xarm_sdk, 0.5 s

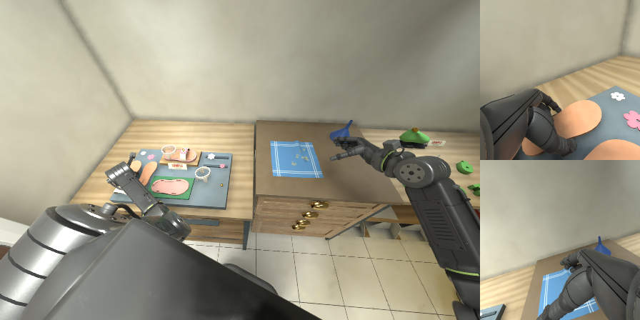R 579 -105 281, 3 84 -55, 100 -6 -5, 81, tips 13 -10 103, 18 89 104, 3 90 105, -11 90 102, -24 88 86. L 300 675 44, 45 16 -88, 31 -95 -2, 32, tips 13 -9 105, 13 -72 106, 5 -36 62, -8 -34 55, -18 -33 49. Base. Camera 123 32 666, 57 26 -78, 41 -91 0
right.set_servo_cartesian([578.9, -105.3, 281.0, -175.2, -56.8, 82.5])
right.set_gripper_position(850)
right.move_thumb(12.5, -10.4, 103.3)
right.move_index(17.7, 89.0, 104.3)
right.move_middle(3.3, 89.6, 105.3)
right.move_ring(-10.5, 89.9, 102.2)
right.move_little(-23.6, 87.9, 85.8)
left.set_servo_cartesian([300.3, 675.5, 44.2, -178.9, -28.3, 17.6])
left.set_gripper_position(343)
left.move_thumb(12.9, -9.1, 104.8)
left.move_index(12.7, -71.9, 106.2)
left.move_middle(5.3, -36.4, 61.5)
left.move_ring(-8.2, -34.1, 54.7)
left.move_little(-17.8, -32.9, 49.5)
base.move(0.0, 0.0, 0.0)

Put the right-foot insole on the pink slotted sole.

right.set_servo_cartesian([578.8, -105.3, 281.0, -175.2, -56.8, 82.5])
left.set_servo_cartesian([300.3, 675.2, 40.0, -178.8, -28.3, 17.6])
left.set_gripper_position(470)
left.move_thumb(11.8, -2.2, 104.0)
left.move_index(12.7, -74.4, 105.0)
left.move_middle(5.3, -36.5, 62.7)
left.move_ring(-8.2, -34.4, 55.5)
left.move_little(-18.0, -32.9, 50.2)
base.move(0.0, -0.1, 0.0)
